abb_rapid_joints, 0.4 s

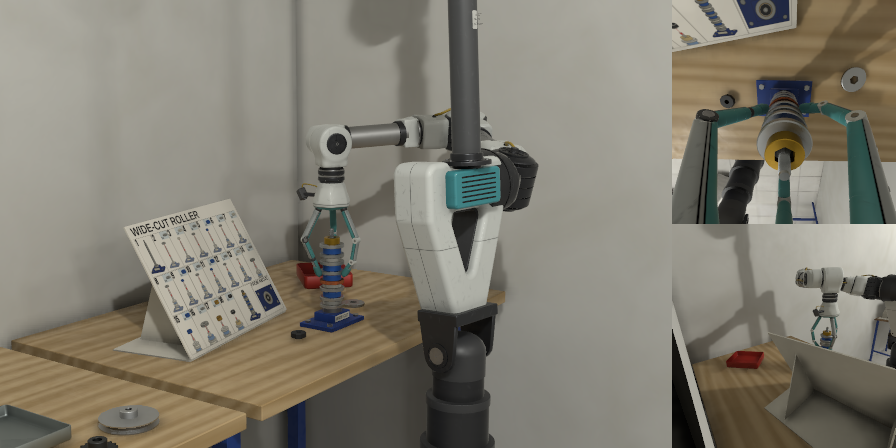R joints 108 44 -99 111 -80 88 -5, 445 -116 124, 0 0 -100, -33 -94 0, 50, tips 0 -31 199, 28 16 199, -27 16 199. Torso joints 322. Base. Camera -1041 1406 606, 69 -71 -17, -72 -70 0
MoveAbsJ [107.5,44.4,-99.1,111.0,-80.4,87.6,-5.0], vmax, fine, tool0;
g_MoveTo 50.4;
Set_thumb [0.0,-31.4,199.2];
Set_index [27.9,16.1,199.4];
Set_middle [-26.8,15.9,199.2];
Set_torso [322.2];
Set_base [0.0,0.0,0.0];

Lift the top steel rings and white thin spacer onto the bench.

MoveAbsJ [108.7,44.4,-98.2,110.6,-79.0,89.0,-5.2], vmax, fine, tool0;
g_MoveTo 34.8;
Set_thumb [0.0,-10.7,193.5];
Set_index [1.6,0.6,190.6];
Set_middle [-1.7,1.0,190.5];
Set_base [0.0,-0.1,0.0];
